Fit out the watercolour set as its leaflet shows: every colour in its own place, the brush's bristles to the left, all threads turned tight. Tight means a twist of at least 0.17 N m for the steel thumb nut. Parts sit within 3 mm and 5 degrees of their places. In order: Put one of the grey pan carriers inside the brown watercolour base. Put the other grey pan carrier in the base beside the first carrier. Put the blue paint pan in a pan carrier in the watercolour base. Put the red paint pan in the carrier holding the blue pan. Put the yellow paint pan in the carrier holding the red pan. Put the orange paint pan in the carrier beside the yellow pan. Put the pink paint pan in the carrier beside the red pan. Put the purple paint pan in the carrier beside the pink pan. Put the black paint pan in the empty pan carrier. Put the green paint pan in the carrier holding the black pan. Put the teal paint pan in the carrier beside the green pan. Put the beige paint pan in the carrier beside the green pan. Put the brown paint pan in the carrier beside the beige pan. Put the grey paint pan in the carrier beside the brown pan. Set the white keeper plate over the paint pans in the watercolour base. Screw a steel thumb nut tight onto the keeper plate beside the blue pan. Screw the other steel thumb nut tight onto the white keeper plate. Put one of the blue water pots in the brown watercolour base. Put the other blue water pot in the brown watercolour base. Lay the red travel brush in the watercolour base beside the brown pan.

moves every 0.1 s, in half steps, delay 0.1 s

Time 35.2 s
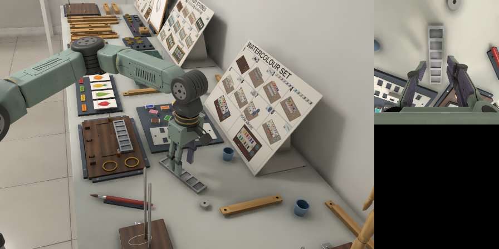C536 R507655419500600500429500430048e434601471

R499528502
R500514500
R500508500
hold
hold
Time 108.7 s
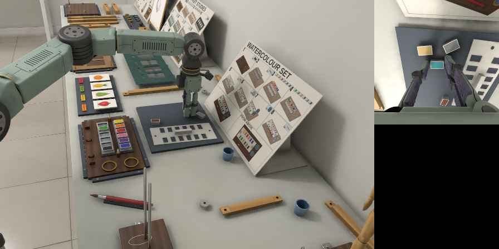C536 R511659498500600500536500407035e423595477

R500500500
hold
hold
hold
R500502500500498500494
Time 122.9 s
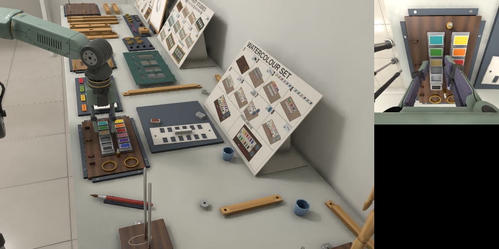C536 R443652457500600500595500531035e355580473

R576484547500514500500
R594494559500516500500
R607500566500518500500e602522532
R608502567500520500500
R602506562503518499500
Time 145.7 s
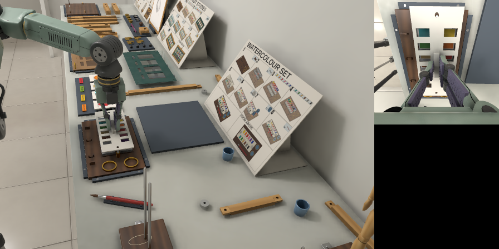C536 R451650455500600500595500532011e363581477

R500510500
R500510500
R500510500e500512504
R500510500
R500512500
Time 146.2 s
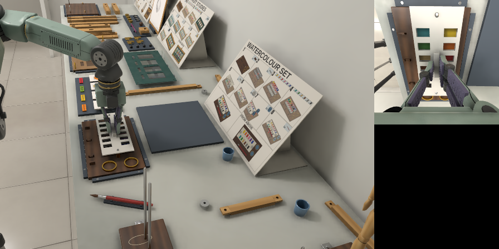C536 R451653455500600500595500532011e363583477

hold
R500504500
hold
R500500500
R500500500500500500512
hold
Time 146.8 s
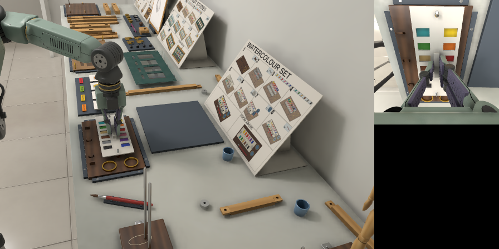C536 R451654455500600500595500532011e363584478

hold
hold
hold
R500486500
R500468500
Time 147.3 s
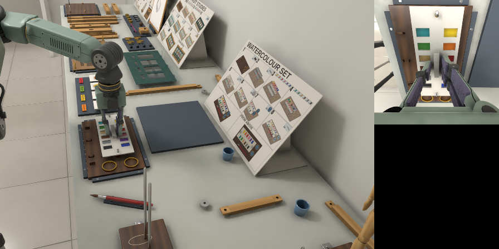C536 R451654455500600500595500532023e363584478

R514458488
R535462469
R561474448
R580490429500500500515
R593498418
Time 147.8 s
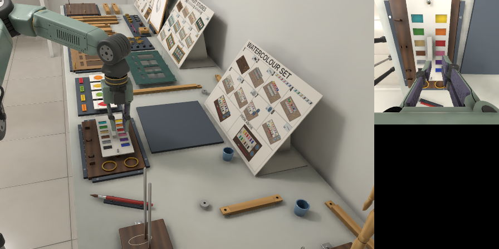C536 R459646448500600500595500533023e371579478

R596500417
R593500418e633512497
R594500416e634536496
R596502417e631526481
R593500418e623506465
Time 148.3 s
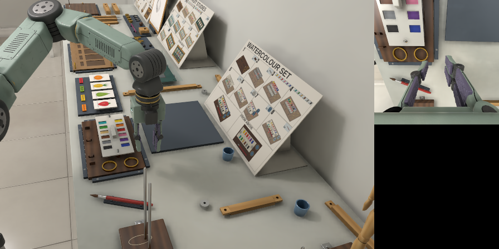C536 R484646426500600500595500532038e406579478

R594500416
R596500417
R595502418
R593502418
R589512422
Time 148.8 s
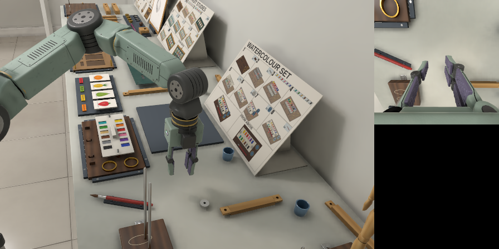C536 R508646404499600500595501533038e437579464

R579526431
R556534454
R530534476
R510524496
hold
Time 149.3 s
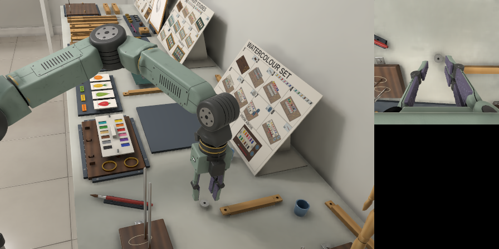C536 R522653390499600500595500532038e455584450

hold
hold
hold
R503522503
R503542508
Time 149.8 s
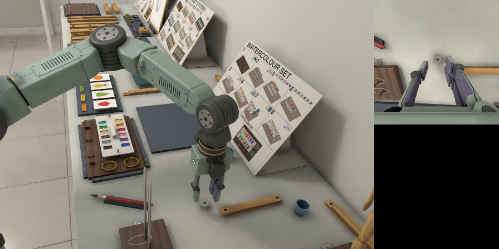C536 R522654391500600500595500533038e455584450

R503544508
R501528503
R500514500
R500508500
hold
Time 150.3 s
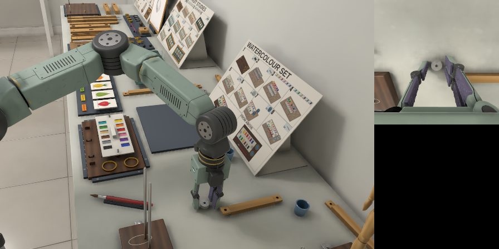C536 R523662392500600500595500533038e456588451

hold
R500500500500500500479
hold
hold
hold
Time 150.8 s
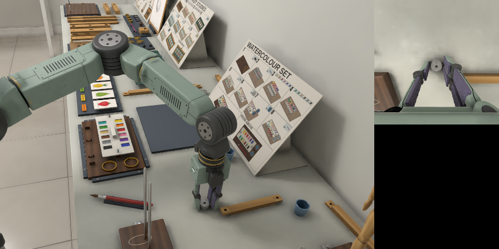C536 R523662392500600500595500533027e456588451

hold
hold
R500500500500500500492
hold
hold
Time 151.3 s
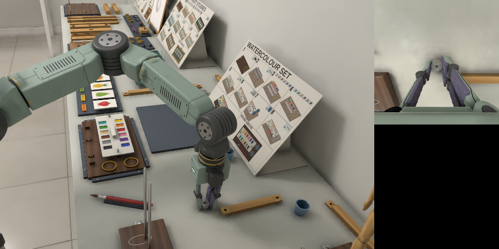C536 R523662392500600500595500533023e456588451

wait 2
R500484500e500500500
R497466501
R491440507500496500500
R477422514500494500500
R441432536500490500500
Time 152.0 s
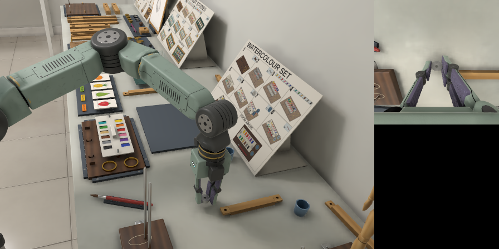C536 R522655392500600500594500534023e454586452

R406456558499488502500
R385480571499488502500
R380494573499488502500e385486571
R378500573501488503500e377494565
R379502575498488504500
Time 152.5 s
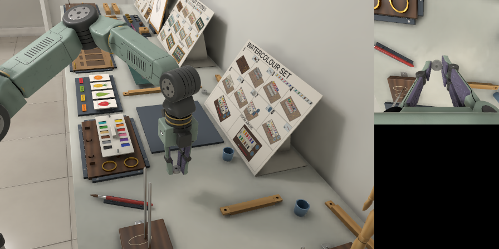C536 R499645407502600500590498543023e432577467

R380502573498488504500
R383502572498488504500
R385506571501488503500
R395512564501488503500
R426520543e408520507
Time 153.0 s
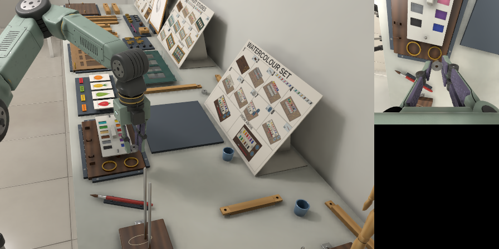C536 R469645426501600500585499552023e395577478

R458526523499496502500
R483522510
hold
R500500500
hold
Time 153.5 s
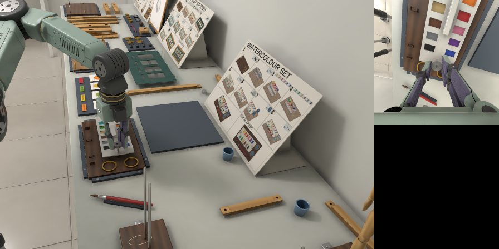C536 R458649433500600500583500556023e381580480

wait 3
R500508500
R500514500
R500516500
R499512502
R500510500
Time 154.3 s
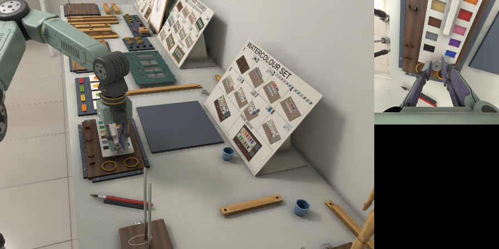C536 R458652433500600500583500556023e382581480

R500510500
hold
hold
hold
R500502500500544500490
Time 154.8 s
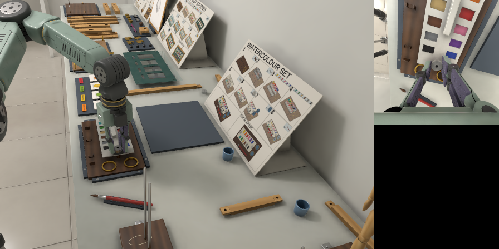C536 R458653433500600500583500556023e382582480

R502502501500590500500
R502502501500614500500
R502502501500616500500e506542511
R502502501500616500500
R502502501500614500500
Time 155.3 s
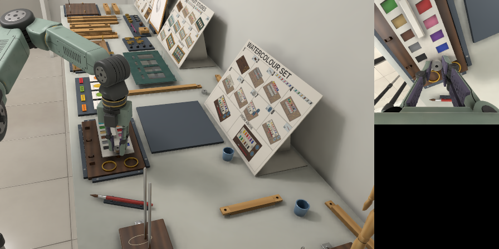C536 R458653433500600500598500478023e383588482

R502502501500616500500
R502502501500616500500
R501502498500614500500
R501502498500616500500e507534505
R501502498500614500500
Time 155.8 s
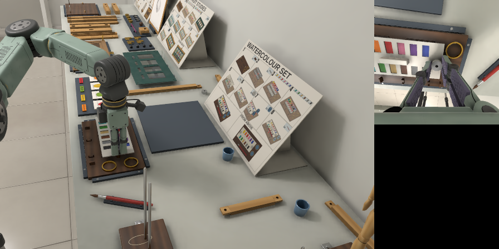C536 R458653433500600500532500405023e384596484

R501502498500616500500
R501502498500614500500
R501502498500614500500
R501502498500616500500
R501502498500614500500e502508501
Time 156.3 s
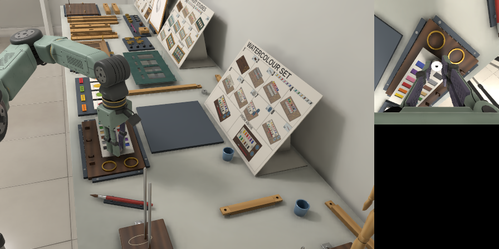C536 R458653433500600500436500424023e385603484

R501502498500616500500e498490499
R501502498500616500500
R498502499500616500500
R498502499500614500500e502518501
R498502499500614500500e496486498
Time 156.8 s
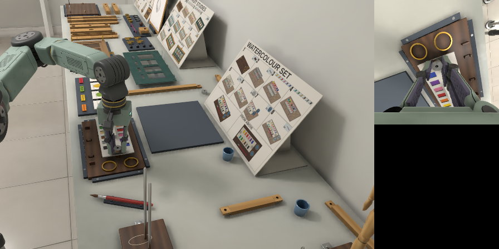C536 R458654433500600500401500516023e385604484

R500502500500614500500
R500502500500616500500
R500502500500612500500
R500502500502616501500e500490500
R500502500502616501500e498480499
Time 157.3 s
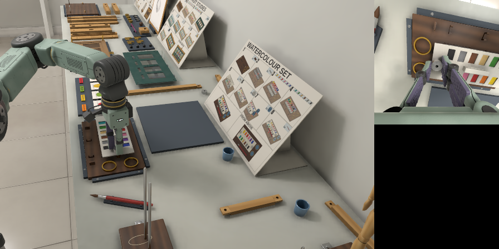C536 R458654433500600500463500593023e385606484

R500502500500614500500
R500502500500606500500
R500502500500570500500
R500502500500526500500
hold
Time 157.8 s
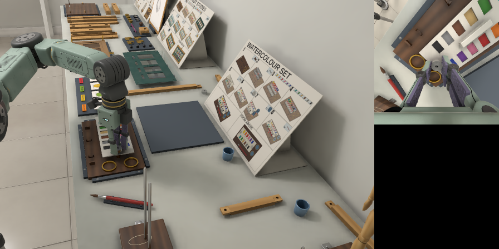C536 R458654433500600500542500591023e385606484

R500502500500500500500
hold
R500502500500498500511
R500502500500496500500
R500500500500486500500
R500500500500446500500
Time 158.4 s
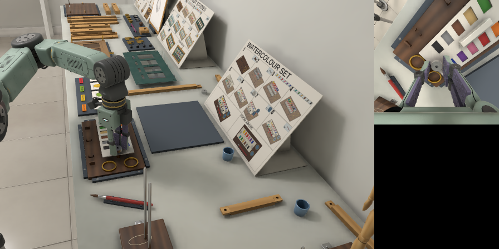C536 R458654433500600500541500591032e385606484

R500500500500404500500
R500500500500382500500
R500498500500378500500
R500498500500378500500
R500500500500378500500
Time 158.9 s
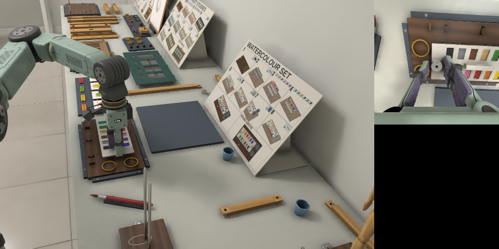C536 R458654433500600500454500589034e384600484

R500500500500376500500
R500500500498378499500
R500500500498378499500
R502500501500376500500
R503500499500380500500
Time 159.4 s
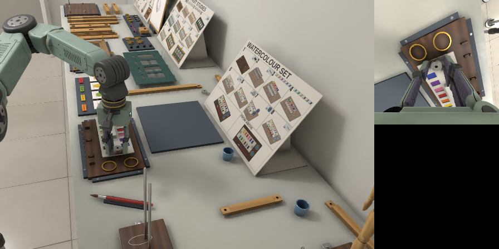C536 R458654433500600500400500498034e383592483

R501500498500378500500
R500500500500378500500
R499500502500378500500
R499500502500380500500
R500500500501378498500e497488497
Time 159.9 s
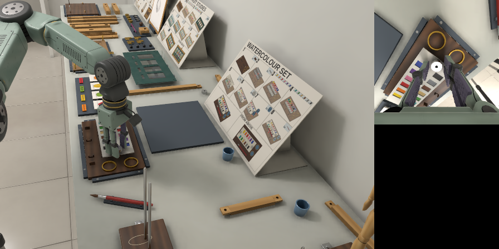C536 R458654433499600500456500410034e383582480

R500500500501378498500e497504501
R500500500498378499500
R499498502500376500500e499504502
R499498502500376500500
R500502500500376500500e502502501
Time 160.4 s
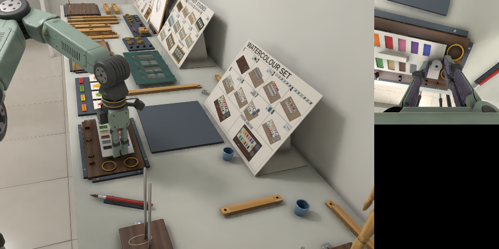C536 R458654433500600500560500420034e382580480

R500500500500378500500e499504502
R500500500500378500500
R499500502500376500500e499504502
R500500500500376500500e499504502
R501500498500388500480
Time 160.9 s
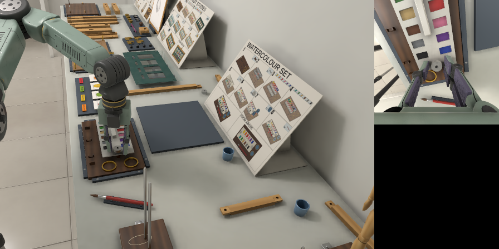C536 R458654433500600500598500518034e382579480

R500500500500424500500
R500500500500464500500
hold
hold
R500500500500500500500
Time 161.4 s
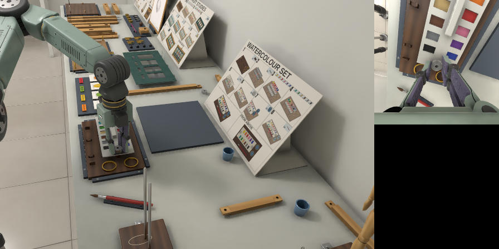C536 R458654433500600500580500560023e382577479

hold
hold
R500500500500546500500
R500500500500592500500
R500500500500614500500e500544515
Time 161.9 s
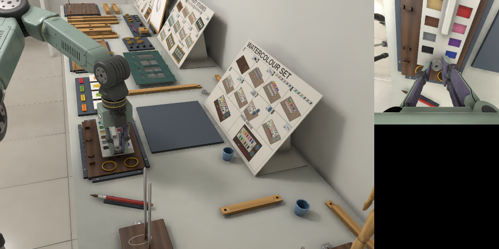C536 R458654433500600500591500542023e382578479

R502500501500614500500
R502500501500614500500
R502500501500616500500
R500500500500616500500
R500500500500616500500e503536508
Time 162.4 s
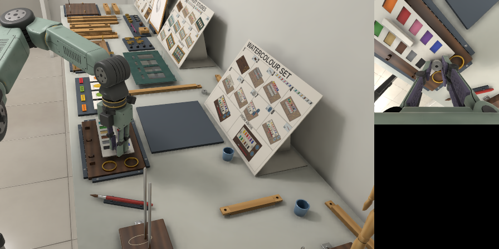C536 R458654433500600500583500444023e383587482

R501500498500614500500
R501500498500614500500
R501500498500616500500
R501500498500614500500
R501500498500612500500e507536505
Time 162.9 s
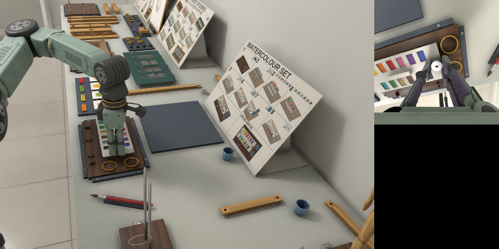C536 R458654433500600500495500400023e384596484

R501500498500616500500
R499500497500614500500
R499500497500618500500
R499500497500616500500
R500500500500614500500
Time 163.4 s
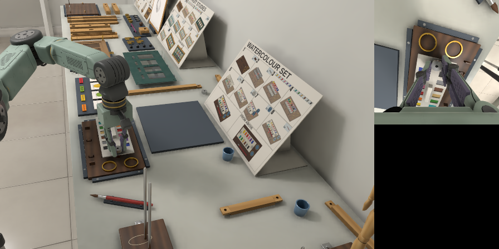C536 R458654433500600500411500454023e385603484

R500500500500616500500e498492499
R500500500500616500500
R498500499500612500500
R498500499502614501500
R498500499502614501500e500490500
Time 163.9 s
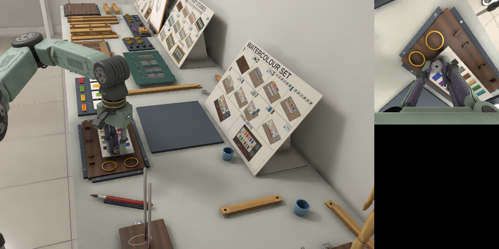C536 R458654432500600500415500552023e385605484

R500500500500616500500e496478498
R499500502500616500500
R499500502500614500500
R499500502502614501500
R499500502502608501500
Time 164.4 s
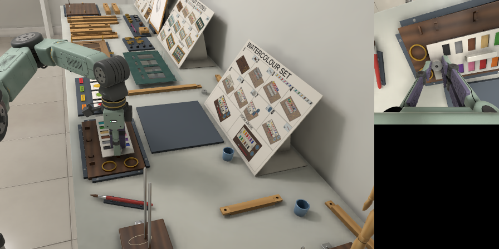C536 R458654432500600500501500600023e385606484

R499500502502570501500
hold
R500500500500504500500
hold
R500500500500500500511
R499500502500496500500
